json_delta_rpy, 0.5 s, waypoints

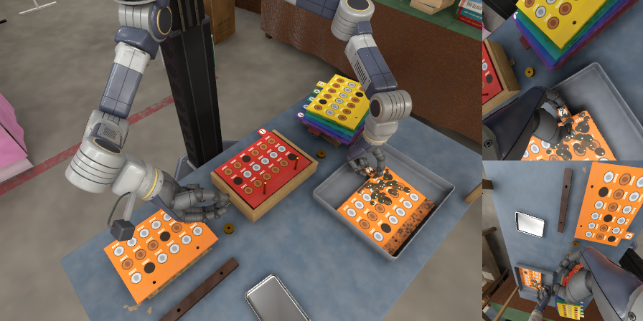R 536 -353 213, 49 85 -20, -10 -18 -98, 19, tips 15 30 124, 24 64 125, 6 64 125, -10 40 66, -22 40 59. L 653 86 33, 59 7 -80, 80 9 60, 27, tips 16 -28 124, 24 -69 125, 6 -70 125, -10 -41 59, -22 -40 53. Base. Camera 795 -513 727, -48 40 -79, 66 75 -2

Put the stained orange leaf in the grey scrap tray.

{"right": {"position": {"x": -0.1, "y": 0.2, "z": -0.1}, "rotation": {"roll": 0.0, "pitch": 0.1, "yaw": 0.0}, "thumb": {"thumb_x": 0.1, "thumb_y": -0.1, "thumb_z": 0.0}, "index": {"index_x": 0.3, "index_y": 0.8, "index_z": 0.1}, "middle": {"middle_x": 0.3, "middle_y": 0.2, "middle_z": -0.9}, "ring": {"ring_x": 0.0, "ring_y": -0.1, "ring_z": 0.0}, "little": {"little_x": 0.1, "little_y": 0.0, "little_z": 0.1}}, "left": {"position": {"x": -2.5, "y": -35.7, "z": 22.2}, "rotation": {"roll": 0.2, "pitch": -2.3, "yaw": -0.1}, "thumb": {"thumb_x": -1.2, "thumb_y": 2.1, "thumb_z": 0.3}, "index": {"index_x": -1.2, "index_y": -0.1, "index_z": -0.1}, "middle": {"middle_x": 0.0, "middle_y": 3.0, "middle_z": 1.0}, "ring": {"ring_x": -0.3, "ring_y": 0.7, "ring_z": 6.4}, "little": {"little_x": 0.6, "little_y": 0.9, "little_z": 6.7}}}
